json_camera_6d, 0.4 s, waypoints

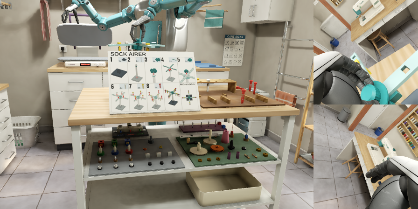R -655 -633 1824, -2 96 27, -59 21 -78, 96, tips 15 -12 123, 21 106 124, 4 106 125. L -112 -390 1424, -2 96 27, 90 -10 43, 25, tips 15 -27 124, 23 -66 125, 6 -67 125. Base. Camera 1208, 2 -96 -27
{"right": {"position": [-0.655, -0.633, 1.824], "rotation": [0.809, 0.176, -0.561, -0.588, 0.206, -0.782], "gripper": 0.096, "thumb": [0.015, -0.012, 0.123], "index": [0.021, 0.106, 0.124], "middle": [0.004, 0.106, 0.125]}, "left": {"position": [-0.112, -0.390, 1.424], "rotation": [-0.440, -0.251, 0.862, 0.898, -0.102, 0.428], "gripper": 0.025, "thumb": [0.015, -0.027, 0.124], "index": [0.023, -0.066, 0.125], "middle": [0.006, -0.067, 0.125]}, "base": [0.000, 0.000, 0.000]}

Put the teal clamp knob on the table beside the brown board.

{"right": {"position": [-0.655, -0.633, 1.824], "rotation": [0.809, 0.175, -0.561, -0.588, 0.206, -0.782], "gripper": 0.096, "thumb": [0.015, -0.012, 0.123], "index": [0.021, 0.106, 0.124], "middle": [0.004, 0.106, 0.125]}, "left": {"position": [-0.113, -0.390, 1.423], "rotation": [-0.900, -0.138, 0.414, 0.436, -0.228, 0.871], "gripper": 0.011, "thumb": [0.017, -0.040, 0.120], "index": [0.023, -0.061, 0.124], "middle": [0.006, -0.059, 0.122]}, "base": [0.000, 0.000, 0.000]}
